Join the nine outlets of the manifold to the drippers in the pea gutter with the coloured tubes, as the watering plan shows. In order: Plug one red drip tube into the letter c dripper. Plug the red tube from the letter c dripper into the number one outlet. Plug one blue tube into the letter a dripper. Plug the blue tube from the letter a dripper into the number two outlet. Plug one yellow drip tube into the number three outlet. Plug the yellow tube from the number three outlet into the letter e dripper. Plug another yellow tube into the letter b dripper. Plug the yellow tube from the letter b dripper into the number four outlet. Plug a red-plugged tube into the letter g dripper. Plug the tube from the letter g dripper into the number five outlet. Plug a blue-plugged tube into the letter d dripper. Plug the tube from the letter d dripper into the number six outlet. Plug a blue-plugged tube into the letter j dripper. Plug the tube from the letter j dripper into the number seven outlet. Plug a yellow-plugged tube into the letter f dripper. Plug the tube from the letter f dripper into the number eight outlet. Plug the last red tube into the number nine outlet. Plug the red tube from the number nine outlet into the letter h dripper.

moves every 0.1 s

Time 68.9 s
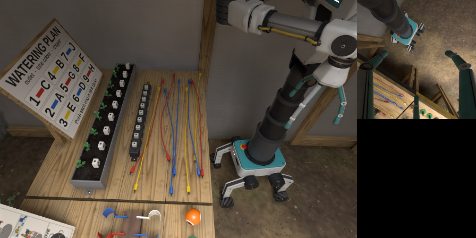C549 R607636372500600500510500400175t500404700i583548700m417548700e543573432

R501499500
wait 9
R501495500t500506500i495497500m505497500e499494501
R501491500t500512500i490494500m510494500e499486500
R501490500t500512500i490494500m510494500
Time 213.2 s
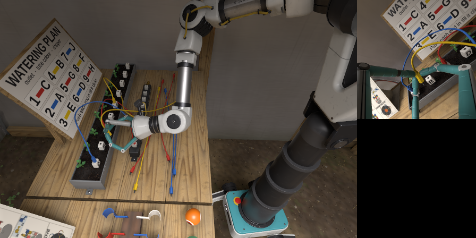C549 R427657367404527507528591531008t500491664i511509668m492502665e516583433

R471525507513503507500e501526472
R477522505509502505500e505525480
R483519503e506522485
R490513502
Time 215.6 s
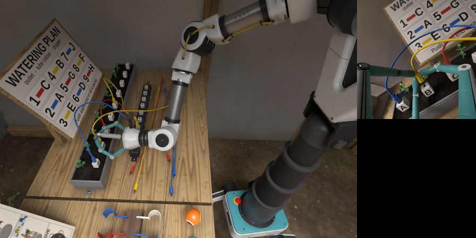C549 R416666367402515512519588544009t500491665i511509668m492502665e517595420

R496504496502500502500
R498504499m504500499
R498504498
R499504499t500502500i493494496
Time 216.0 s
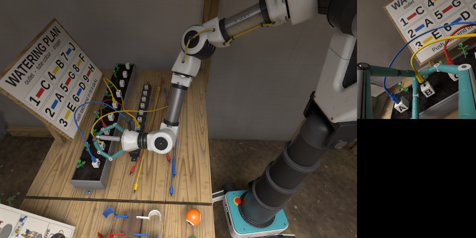C549 R414668367402514512518587545009t500491665i511509668m491502666e518597417

R500503499
R502502500500500499500
R504501499500500496500
R505501499500500492500
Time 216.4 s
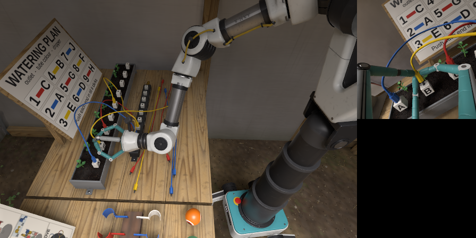C549 R415669367402516512520587545009t500490666i512508669m492502666e518597417

R507500499499500488500
R507500499499500487500
R507500498499499490500
hold
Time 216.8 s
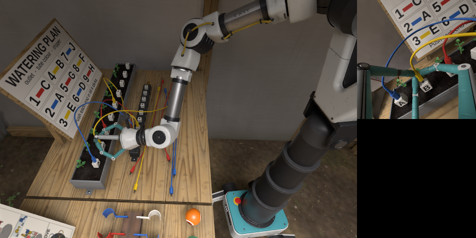C549 R416669367405528511530585544009t500490666i512507669m491502667e517593421

hold
hold
hold
R503501499t500504499i491495495m505500498
R503502499t500507496i487492492m509498495
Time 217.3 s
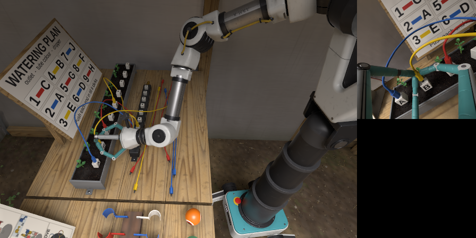C549 R416670366405529511531584544009t500490666i512507669m492502667e516593422

R503505499t500510495i484491490m512496493
R503507499i484490490
R503508499m511497493
R503510499
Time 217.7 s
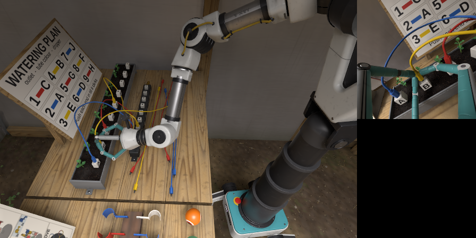C549 R417670366405529511531584544006t500491665i512506669m494500666e517593422

R503510500i483491490
R504510500
R503510499
R502507498
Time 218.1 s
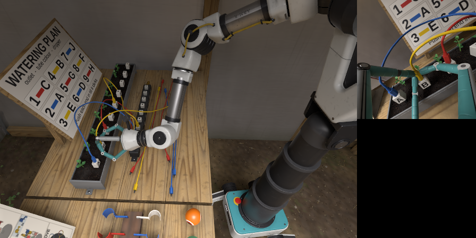C549 R417672366405529511531584544006t500491665i513506669m494499666e517594421

R501506499
R500506499
R501505500
R502504501
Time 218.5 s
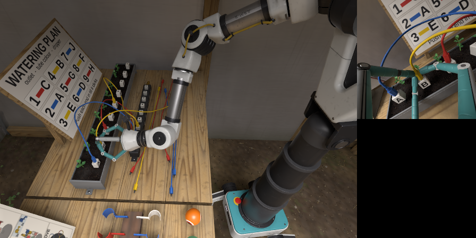C549 R417672366405529511531584544006t500491665i514505669m495499665e517594420

R502504500
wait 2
R501501499
R501498499
R501496499500500500500t500504498i487495493m504502497
R501496499t500495501i496500497m495507501
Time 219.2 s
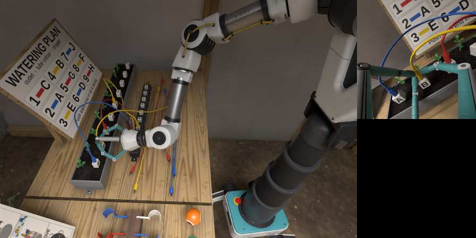C549 R417672366405530511531584544006t500492665i513506669m495499665e517594421

R501495499t500489502i503503498m489510502
R501494499t500489503i504503499m489510503
Rt500493502i505503500m491509502
Ri502502500m494506501
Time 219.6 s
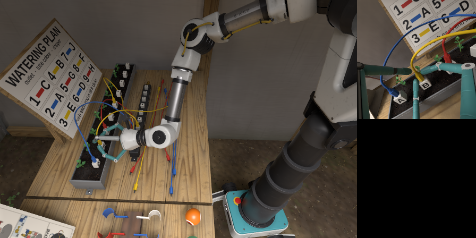C549 R417671366405529511531584544026t500480668i517509667m483509667e517594422

Rt500499500
Rt500501500
Rt500501500
Rm501500501
Rm502500500
R503498499m502499500
R506497499m503499500e498497501
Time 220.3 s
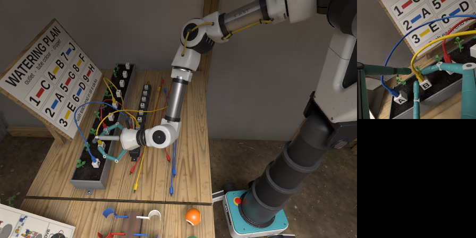C549 R417671366405529511531584544029t500480668i517510667m480512668e517594422

R511494498
R515491498m503499500
R517485498i500499500m502499499
R517478498m500499499
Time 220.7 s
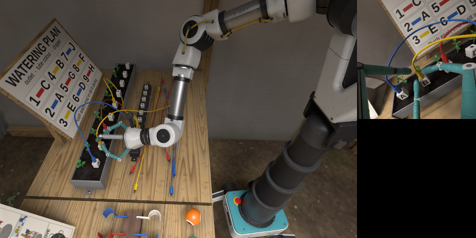C549 R421668366405529511531584544027t500480668i518510667m483511668e517592424

R513468497
R509458498t500502500i498499500m501499500
R507446498t500503499i497499499m503498499
R509437499t500501500i498500500m501499500e495468524
